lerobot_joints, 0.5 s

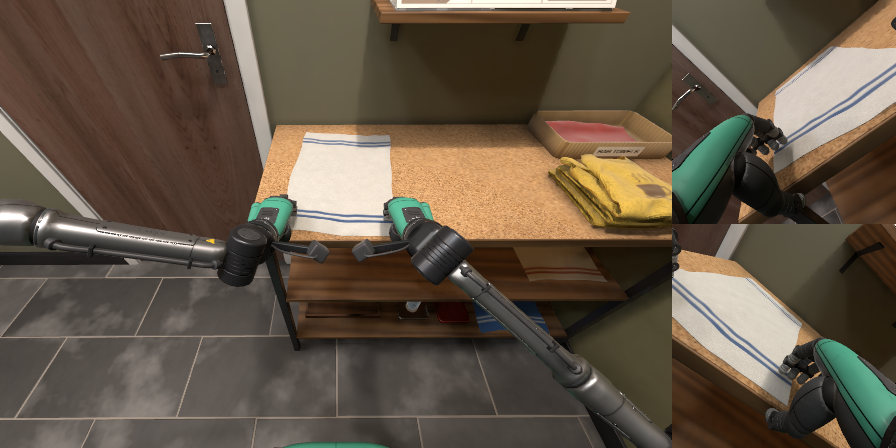R joints 24 33 -37 118 -5 -64 47, 545 -118 813, 37 1 -93, 93 5 37, 47, tips 15 16 124, 21 78 125, 4 78 125, -12 79 122, -28 81 109. L joints 103 41 -125 117 7 -63 111, 550 101 810, 39 -2 -92, -92 6 -39, 67, tips 15 -6 125, 21 -88 126, 4 -88 125, -13 -88 122, -27 -89 109. Torso joints 209. Base. Head 0 38. Camera 158 0 1256, 68 0 -74, 0 -100 0
{"right_j1.pos": 24.4, "right_j2.pos": 32.8, "right_j3.pos": -37.0, "right_j4.pos": 118.5, "right_j5.pos": -5.1, "right_j6.pos": -64.4, "right_j7.pos": 47.3, "right_grip.pos": 49, "right_thumb_x.pos": 14.6, "right_thumb_y.pos": 15.8, "right_thumb_z.pos": 124.3, "right_index_x.pos": 20.8, "right_index_y.pos": 78.1, "right_index_z.pos": 125.3, "right_middle_x.pos": 3.7, "right_middle_y.pos": 78.4, "right_middle_z.pos": 124.8, "right_ring_x.pos": -12.5, "right_ring_y.pos": 78.7, "right_ring_z.pos": 121.6, "right_little_x.pos": -27.9, "right_little_y.pos": 80.5, "right_little_z.pos": 109.0, "left_j1.pos": 102.8, "left_j2.pos": 41.4, "left_j3.pos": -124.8, "left_j4.pos": 116.6, "left_j5.pos": 7.2, "left_j6.pos": -63.0, "left_j7.pos": 110.5, "left_grip.pos": 70, "left_thumb_x.pos": 14.5, "left_thumb_y.pos": -5.7, "left_thumb_z.pos": 124.5, "left_index_x.pos": 20.8, "left_index_y.pos": -88.0, "left_index_z.pos": 125.6, "left_middle_x.pos": 3.9, "left_middle_y.pos": -88.1, "left_middle_z.pos": 125.5, "left_ring_x.pos": -12.7, "left_ring_y.pos": -88.3, "left_ring_z.pos": 121.6, "left_little_x.pos": -27.5, "left_little_y.pos": -89.5, "left_little_z.pos": 109.1, "t1.pos": 209.0, "forward.pos": 0.0, "left.pos": 0.0, "turn_left.pos": 0.0, "pan.pos": 0.0, "tilt.pos": 37.9}

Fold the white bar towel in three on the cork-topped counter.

{"right_j1.pos": 21.9, "right_j2.pos": 32.7, "right_j3.pos": -37.4, "right_j4.pos": 117.2, "right_j5.pos": -9.8, "right_j6.pos": -60.1, "right_j7.pos": 49.7, "right_grip.pos": 50, "right_thumb_x.pos": 14.7, "right_thumb_y.pos": 15.9, "right_thumb_z.pos": 124.3, "right_index_x.pos": 20.6, "right_index_y.pos": 78.5, "right_index_z.pos": 125.3, "right_middle_x.pos": 3.7, "right_middle_y.pos": 78.5, "right_middle_z.pos": 124.7, "right_ring_x.pos": -12.5, "right_ring_y.pos": 78.5, "right_ring_z.pos": 121.6, "right_little_x.pos": -27.8, "right_little_y.pos": 79.8, "right_little_z.pos": 108.9, "left_j1.pos": 97.9, "left_j2.pos": 41.8, "left_j3.pos": -123.4, "left_j4.pos": 115.4, "left_j5.pos": 1.1, "left_j6.pos": -64.0, "left_j7.pos": 111.5, "left_grip.pos": 70, "left_thumb_x.pos": 14.6, "left_thumb_y.pos": -5.8, "left_thumb_z.pos": 124.6, "left_index_x.pos": 20.7, "left_index_y.pos": -88.5, "left_index_z.pos": 125.8, "left_middle_x.pos": 3.9, "left_middle_y.pos": -88.3, "left_middle_z.pos": 125.5, "left_ring_x.pos": -12.7, "left_ring_y.pos": -88.4, "left_ring_z.pos": 121.6, "left_little_x.pos": -27.6, "left_little_y.pos": -90.3, "left_little_z.pos": 109.1, "t1.pos": 208.3, "forward.pos": -0.2, "left.pos": 0.0, "turn_left.pos": 0.0, "pan.pos": -0.1, "tilt.pos": 37.9}
